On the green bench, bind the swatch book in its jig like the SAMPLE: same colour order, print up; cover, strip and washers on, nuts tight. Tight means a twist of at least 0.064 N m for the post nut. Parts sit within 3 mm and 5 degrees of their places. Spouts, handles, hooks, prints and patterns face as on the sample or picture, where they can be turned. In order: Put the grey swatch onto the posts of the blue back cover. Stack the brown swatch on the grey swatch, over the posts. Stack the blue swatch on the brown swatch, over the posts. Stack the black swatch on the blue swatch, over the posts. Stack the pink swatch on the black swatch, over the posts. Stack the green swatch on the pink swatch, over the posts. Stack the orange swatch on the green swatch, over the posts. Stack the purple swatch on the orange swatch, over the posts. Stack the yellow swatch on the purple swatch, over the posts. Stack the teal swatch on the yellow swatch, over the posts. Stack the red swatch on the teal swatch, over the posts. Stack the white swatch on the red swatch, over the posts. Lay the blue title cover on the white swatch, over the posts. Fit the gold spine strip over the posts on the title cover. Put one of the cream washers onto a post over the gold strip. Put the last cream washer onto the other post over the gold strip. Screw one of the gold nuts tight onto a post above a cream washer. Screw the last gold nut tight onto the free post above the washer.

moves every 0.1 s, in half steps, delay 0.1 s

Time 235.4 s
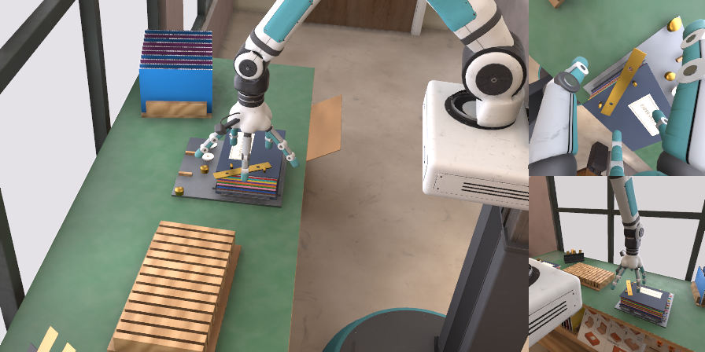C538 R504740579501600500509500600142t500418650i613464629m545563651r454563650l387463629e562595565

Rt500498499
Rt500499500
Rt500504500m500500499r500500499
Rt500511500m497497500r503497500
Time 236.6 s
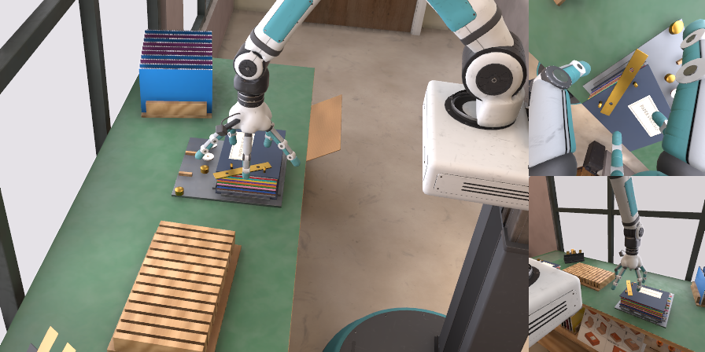C538 R504740578501600500505500600123t500429647i613464629m540555647r460556647l387463629e562595565

R500498500499492503500t500507500m493491500r506491500
R503498501500490500500t500507500m493490500r506491500
R503500501500490500500t500508500m493490500r507491500
R500500500500490500500t500508500m493490499r507491500
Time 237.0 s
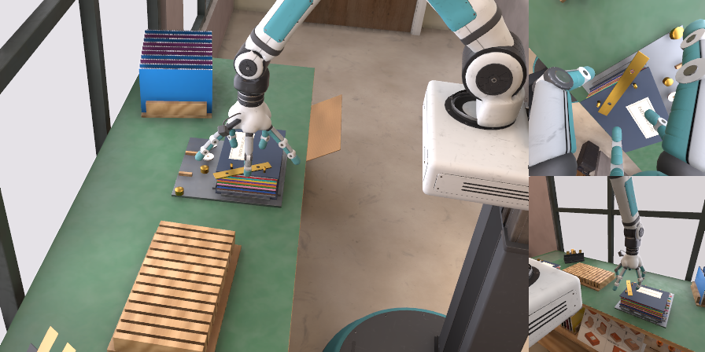C538 R504740578500600500498500600100t500437647i613464629m532544647r467545647l387463629e562595565

R500498500500490500500t500508499m493491494r507491496
R502498499500488500500t500508499m493491491r507490492
R503498501500488500500t500509500m494491488r507491489
R501498502500488500500t500510498m494491491r506491489
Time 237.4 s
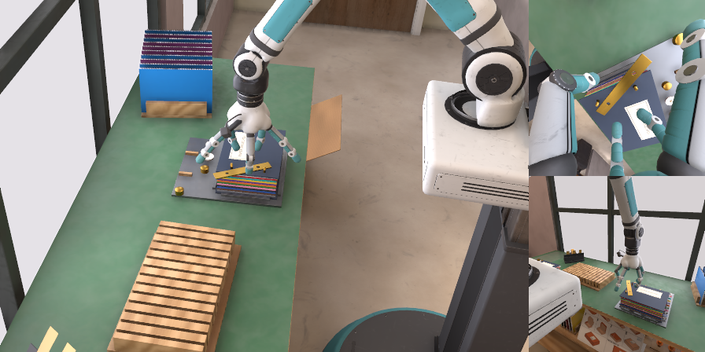C538 R504740578500600500490500599073t500448646i613464629m523532642r476533643l387463629e562595565

R501498502500490500500t500511494m494491495r506492493
R501498502500490500500t500511490m498497498r506492497
R500498500501488502500t500511488m498497499r502498499
R500498500499488503500t500510492m498497500r502497500
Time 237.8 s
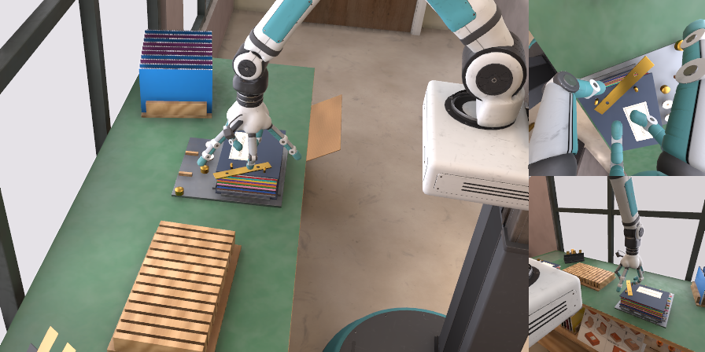C538 R503740578501600500481500598047t500462641i613464629m516522633r483523633l387463629e561595565

R503498501498490501500t500510496m498497500
R503498501500490500500t500505500m500499500r500499500
R500498500500490500500t500499501i499500501m498497498r503496498l502500502
R500498500500492500500t500494501i500499500m499499500r501499500l500500501
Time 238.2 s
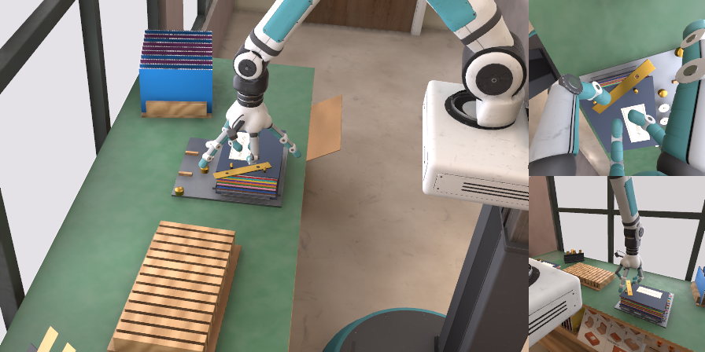C538 R503740578500600500473500596035t500473633i613464629m515520633r485521633l387463629e562595565

R503500501500492500500t500498499
R503500501500492500500t500504499
R503500501500492500500t500506498i500501501m499498499r501498499
R501502502500494500500t500510495i497502503m496494496r504494496l502500501
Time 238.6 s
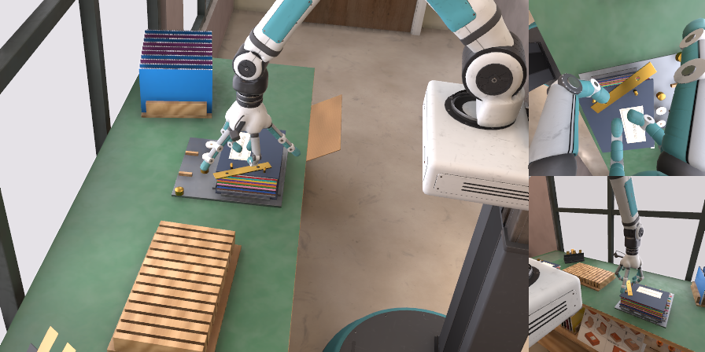C538 R503740578500600500467500594035t500471633i613463629m514519633r486519633l388464630e561595565

R501504502500494500500t500502500i500501500m500501500r500501500l498499498
R501504502r499502501
R502502499500496500500
R502504499
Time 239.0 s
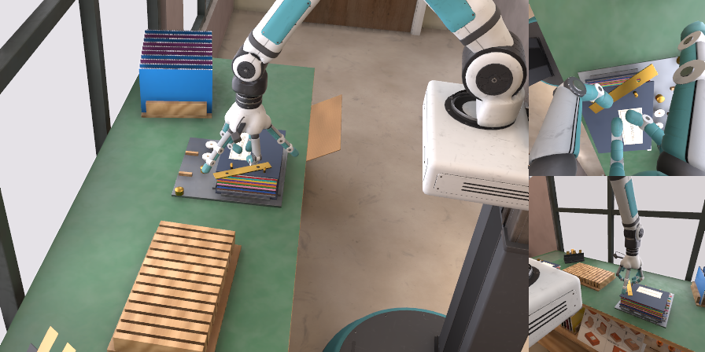C538 R503741578500600500463500593029t500477632i612464630m513518632r487518632l389464631e561596565

R503504501
R503504501
R503504501
R503506501
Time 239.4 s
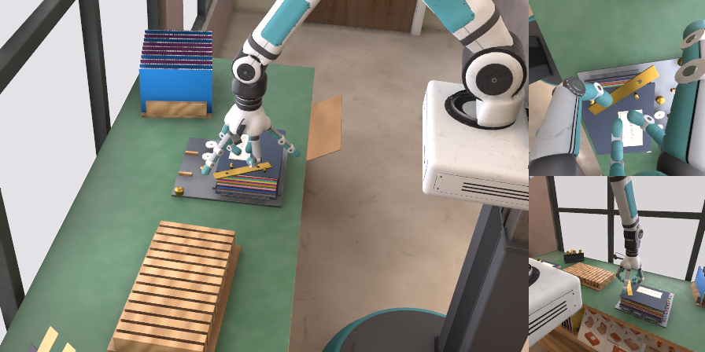C538 R503743578500600500462500592032t500476632i613464629m514520632r486519632l387463629e560597565

hold
R503504501
hold
R501502502
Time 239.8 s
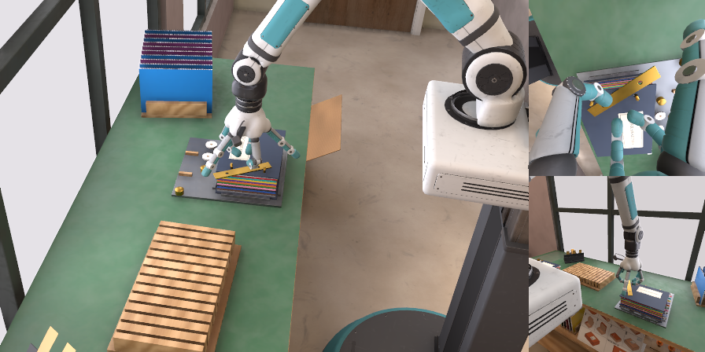C538 R503744578500600500462500592032t500476632i613464629m514520632r486519632l387463629e559597565

hold
hold
R503498501
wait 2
R503508501501498502500
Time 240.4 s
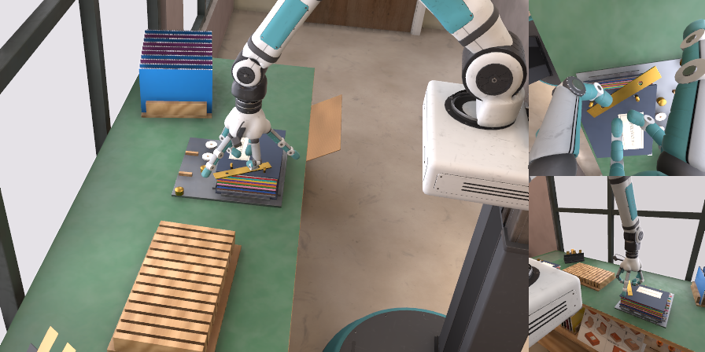C538 R503744578500600500462500592032t500476632i613464629m514520632r486519632l387463629e559598565

R501518502
R501522502
R501522502
R503518501
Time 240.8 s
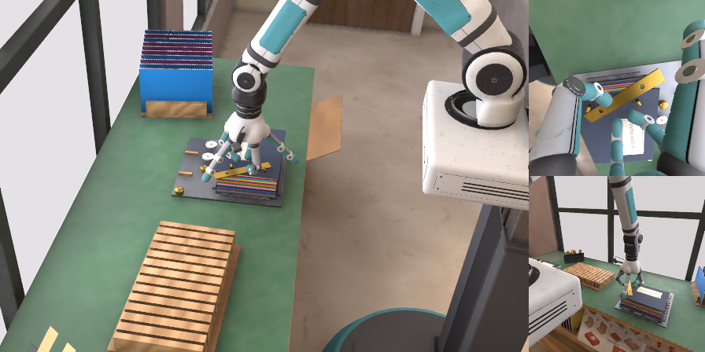C538 R503748578500600500461500592032t500476632i613464629m514520632r486519632l387463629e557600565

R503512501
R503508501
R503504501
hold
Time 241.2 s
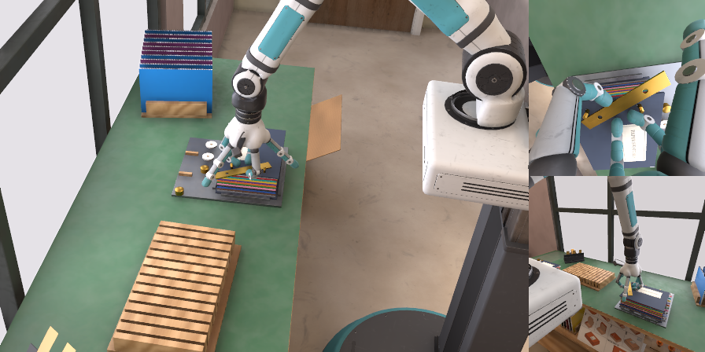C538 R503751578500600500461500592032t500476632i613464629m514520632r486519632l387463629e555602566

hold
Rt500502500m500499500r501499500
Rt500505500m498496500r503496500
Rt500505500
Rt500505500m497496500r503496500
Rt500504500m497496500r503496500
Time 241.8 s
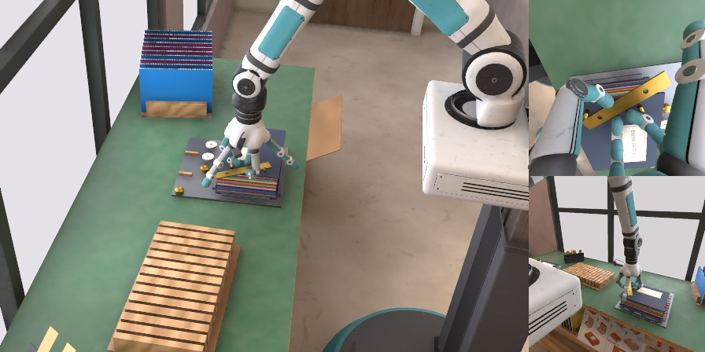C538 R503751578500600500461499592025t500480632i613464629m512517632r488516633l387463629e555602566

Rt500504500m497496500r503496500
R503500501t500501499i499500501m500499499r500498499l501500500
R503502501t500503497i497500503m499497497r501497497l503501502
Rt500504496i494501505m499497496r501496496l506502506
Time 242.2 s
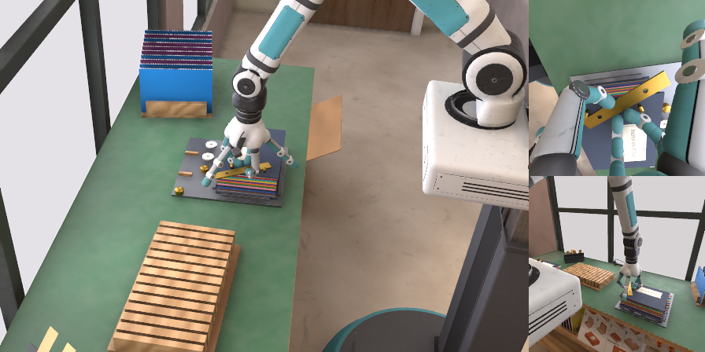C538 R503751578500600500461499592021t500482634i613464629m511515634r490515634l387463629e555602566

Ri494502505m499497497l506502505
Ri494502505l506502504
R502502499t500504498i494502505l505502504
Ri494502505l506502504
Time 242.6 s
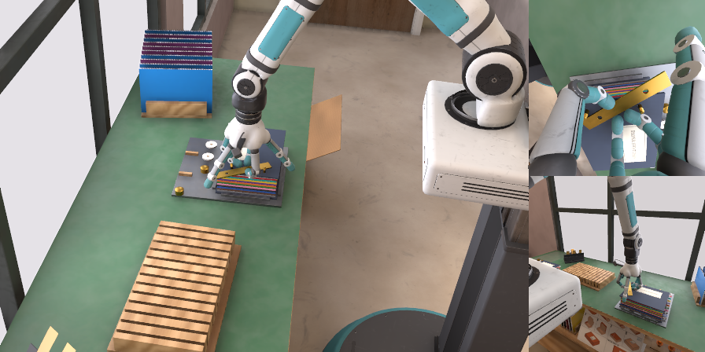C538 R503751578500600500461500592021t500481632i607465634m511516632r490515633l396466637e555602566

R501500502i494502504l506502504
Ri494502504l504502503
Ri494502504l504502502
R503502501i493502504
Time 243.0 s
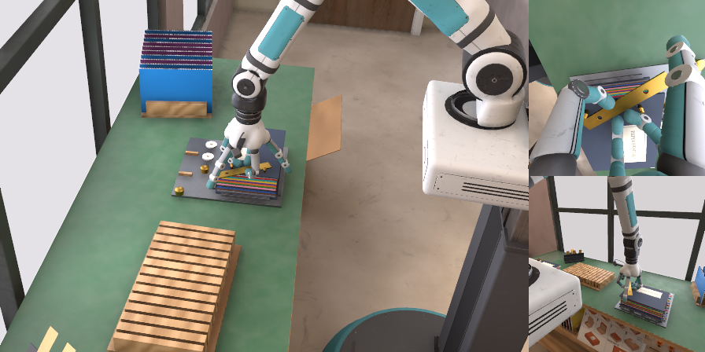C538 R503752578500600500461500592021t500481632i599468640m511516632r490515633l402468641e555602566

hold
Rm500496498r500495497l504501502
R503500501i496501502l505501502
hold
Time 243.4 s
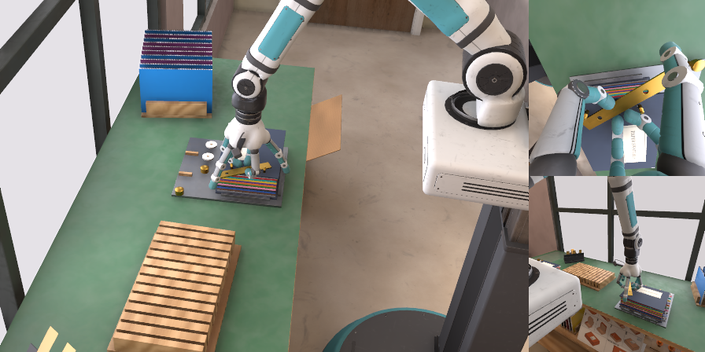C538 R503752578500600500461500592021t500481632i593470643m511516632r490515633l407470643e555602566

hold
hold
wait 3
R503496501
hold
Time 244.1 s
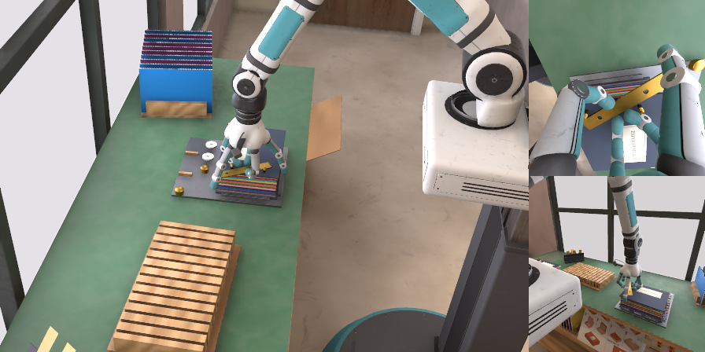C538 R503751578500600500461500592021t500481632i590470645m511516632r490515633l411471645e555602566

R501490502
R500484500
R502480499
R504480500
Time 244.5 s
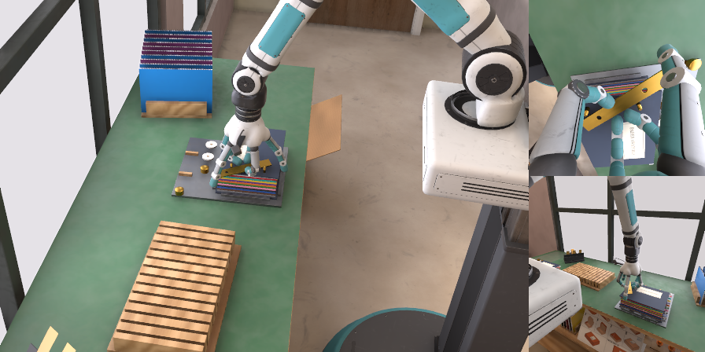C538 R502749578500600500461499592021t500481633i590470645m511515632r490515632l411471645e556601566

R503480503498504501500
R503482503498510501500t500505496i499501500m501497499r499496499
R507484501500518500500
R509486500502526499500
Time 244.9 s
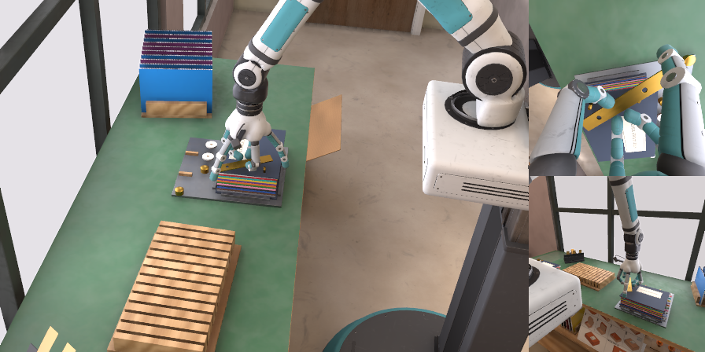C538 R503746578499600500466500594021t500481633i589471645m511515632r490515632l411471645e558598566

R509488500502534499500
R510492502500538500500
R512496501500536500500
R512496501500532500500
